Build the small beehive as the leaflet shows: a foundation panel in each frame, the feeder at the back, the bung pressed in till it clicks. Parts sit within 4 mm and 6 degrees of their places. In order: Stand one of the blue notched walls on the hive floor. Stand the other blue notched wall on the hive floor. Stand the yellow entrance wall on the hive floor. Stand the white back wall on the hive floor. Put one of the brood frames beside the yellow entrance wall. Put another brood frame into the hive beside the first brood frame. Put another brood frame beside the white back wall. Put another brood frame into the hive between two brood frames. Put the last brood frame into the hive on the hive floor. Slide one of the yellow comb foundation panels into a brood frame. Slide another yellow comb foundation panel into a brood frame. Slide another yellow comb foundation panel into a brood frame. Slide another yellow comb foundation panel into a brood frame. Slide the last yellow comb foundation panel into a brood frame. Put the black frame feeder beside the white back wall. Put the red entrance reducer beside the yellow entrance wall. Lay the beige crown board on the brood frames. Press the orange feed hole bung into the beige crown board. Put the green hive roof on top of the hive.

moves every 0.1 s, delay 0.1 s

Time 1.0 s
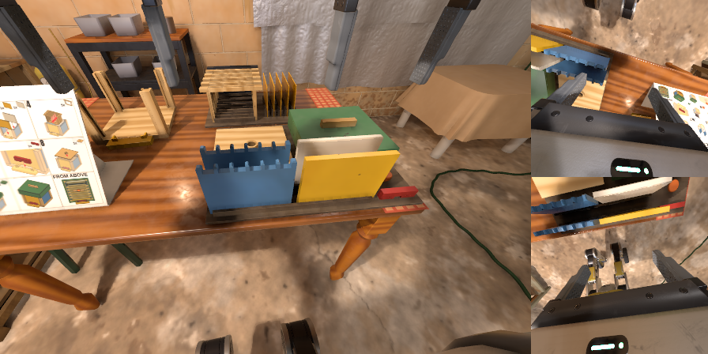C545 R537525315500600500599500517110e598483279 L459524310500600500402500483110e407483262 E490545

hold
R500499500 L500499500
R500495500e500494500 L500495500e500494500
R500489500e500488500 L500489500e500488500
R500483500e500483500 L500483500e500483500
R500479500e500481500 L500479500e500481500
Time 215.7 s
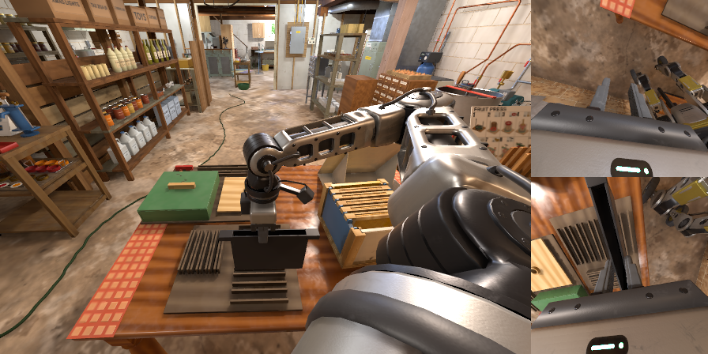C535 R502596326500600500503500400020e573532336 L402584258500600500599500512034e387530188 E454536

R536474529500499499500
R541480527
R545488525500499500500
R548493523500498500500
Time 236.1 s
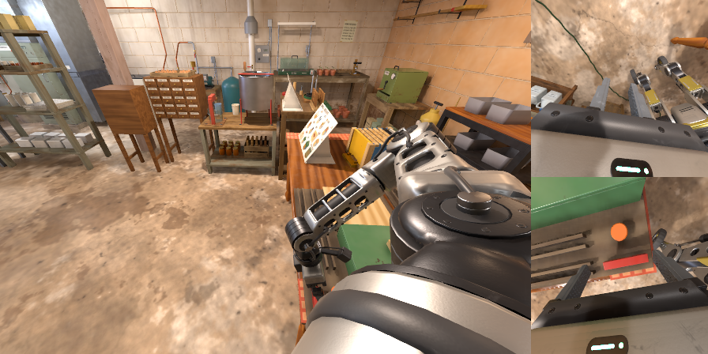C535 R540645320535594498495500400110e574546335 L402584258500600500599500512034e387530188 E454536

hold
R500501500
hold
R500500500
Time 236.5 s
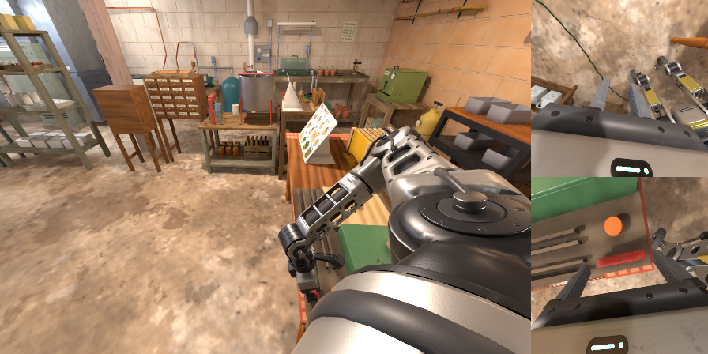C535 R538647319536593498495500400110e570549336 L402584258500600500599500512034e387530188 E454536

hold
hold
R500508500
R501515500
R501517500
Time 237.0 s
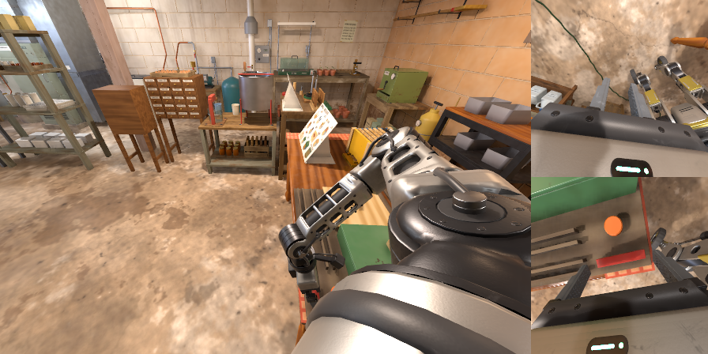C535 R538649319536593498495500400110e569549337 L402584258500600500599500512034e387530188 E454536

R500514500
R500511500
R500507500
R500503500
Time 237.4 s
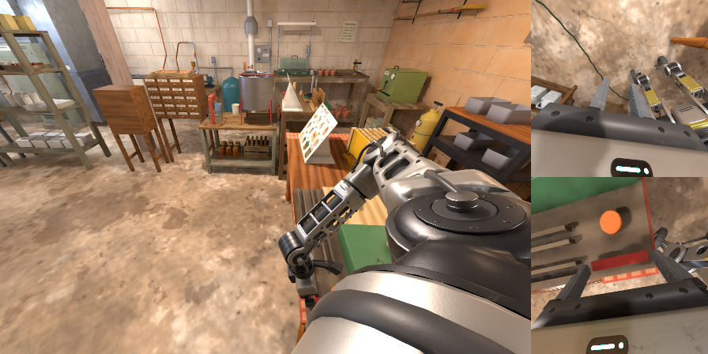C535 R538655319536593498495500400110e566552337 L402584258500600500599500512034e387530188 E454536

hold
R500500500500500500460
R500500500500500500460
R500500500500500500460
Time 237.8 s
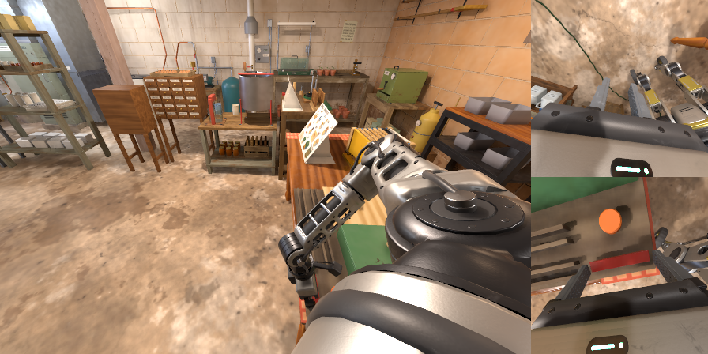C535 R538656319536593498495500400105e566553337 L402584258500600500599500512034e387530188 E454536

R500500500500500500490
R500500500500500500490
R500500500500500500490
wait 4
R498486500
R496471502
R496460506500498500500
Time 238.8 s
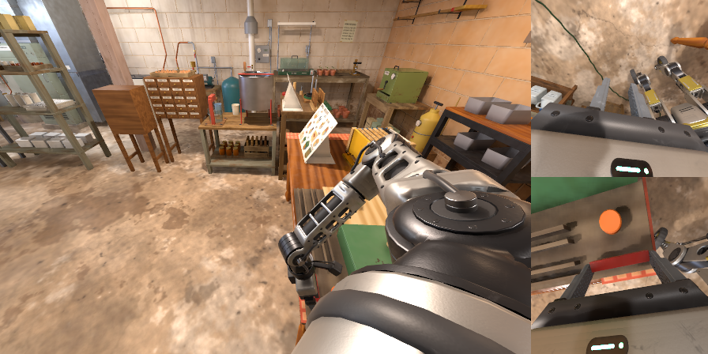C535 R538654319536593498495500400098e567552337 L402584258500600500599500512034e387530188 E454536

R500455513500495500500
R507458526500489500500
R513465538499484499500
R516469543500482499500
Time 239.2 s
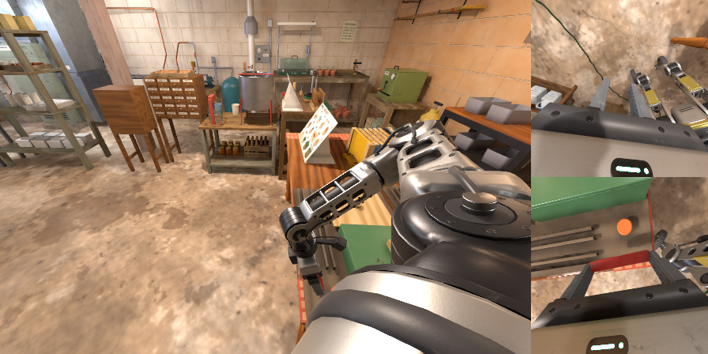C535 R538635325535594502504500400098e578543333 L402584258500600500599500512034e387530188 E454536

R517470544500482500500
R517470544500482500500
R516471544500482499500
R516471543501482499500
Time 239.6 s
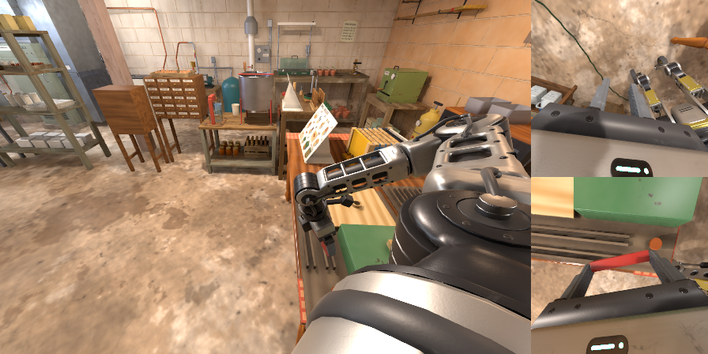C535 R545622344533594510530500405098e590538324 L402584258500600500599500512034e387530188 E454536

R515472541501482500500
R513476535500485500500
R510481528500488500500e506501493
R506487519500492500500e504502495
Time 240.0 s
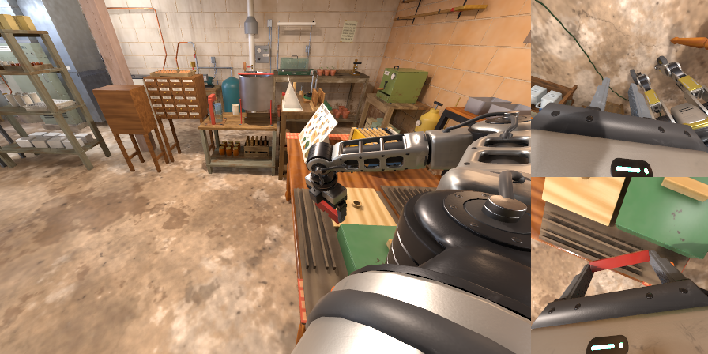C535 R552610362530594519553500416098e595536319 L402584258500600500599500512034e387530188 E454536

R504492511501495499500e502501498
R502496505e501500499
hold
hold
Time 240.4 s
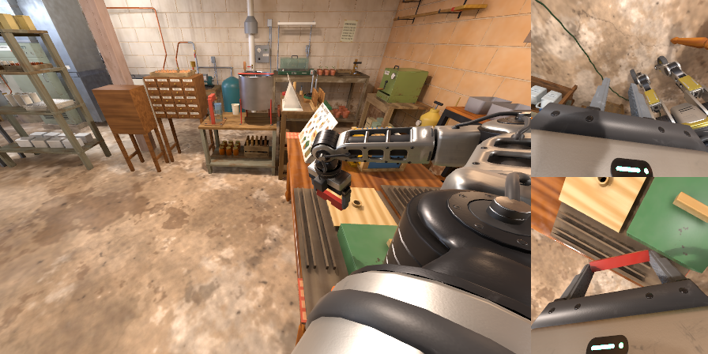C535 R554605368529593522561500421098e596536317 L402583258500600500599500512034e387530188 E454536

hold
B500500505
B500500519
R499500500 B500500536
R498500500 L499500499 B500500550
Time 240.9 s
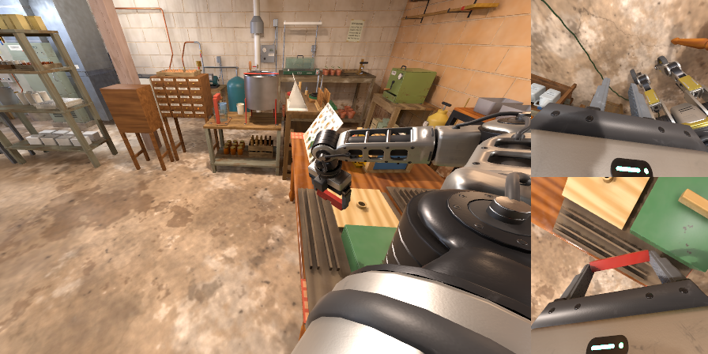C535 R554605368529593522561500420098e598536316 L402583258500600500599500512034e386530189 E454536

B500500556
L500500499 B500500554
B500500543
B500500527
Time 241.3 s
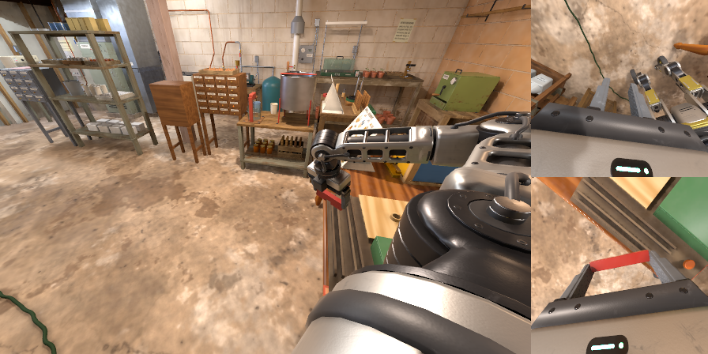C535 R553605368529593522561500420098e598536316 L402583258500600500599500512034e387530190 E454536

R501500500 B500500508
R502500500 L501500501 B504500495
B510500487
B516500481
